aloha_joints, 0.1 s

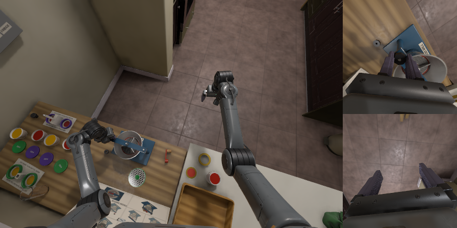R joints 32 -1 -1 63 -5 -95 7, 608 -220 270, 0 0 -100, 0 100 0, 94. L joints 0 3 31 87 -69 -87 -116, 369 382 164, 0 0 -100, 44 -90 0, 31. Torso joints 729. Base. Camera 216 2 1013, 36 2 -93, 4 -100 0
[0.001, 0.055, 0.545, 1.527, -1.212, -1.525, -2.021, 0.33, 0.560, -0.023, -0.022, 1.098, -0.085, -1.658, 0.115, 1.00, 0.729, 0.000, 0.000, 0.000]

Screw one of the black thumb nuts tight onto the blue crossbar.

[0.008, 0.048, 0.559, 1.522, -1.229, -1.528, -2.035, 0.53, 0.560, -0.022, -0.022, 1.097, -0.085, -1.658, 0.115, 1.00, 0.729, 0.000, 0.000, 0.000]
